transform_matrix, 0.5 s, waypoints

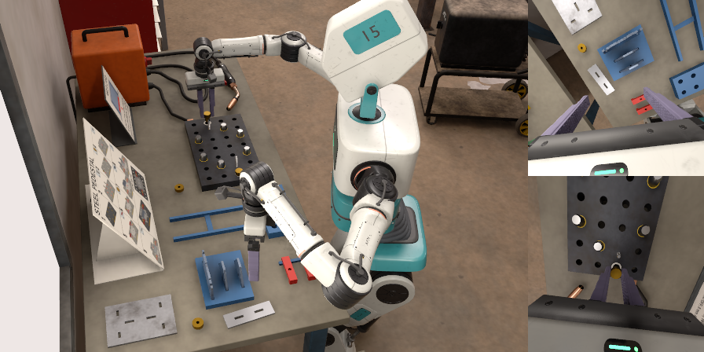R 582 -387 70, 0 0 -100, 95 33 0, 25. L 337 355 178, 0 0 -100, 0 -100 0, 128. Base. Camera 258 1327 1308, 5 -75 -66, -100 -8 2
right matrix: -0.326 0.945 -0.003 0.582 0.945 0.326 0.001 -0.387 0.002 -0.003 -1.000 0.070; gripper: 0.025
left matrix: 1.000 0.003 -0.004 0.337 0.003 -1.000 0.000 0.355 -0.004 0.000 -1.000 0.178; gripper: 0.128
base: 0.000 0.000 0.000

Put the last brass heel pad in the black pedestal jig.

right matrix: -0.326 0.945 -0.002 0.582 0.945 0.326 0.001 -0.386 0.002 -0.001 -1.000 0.057; gripper: 0.012
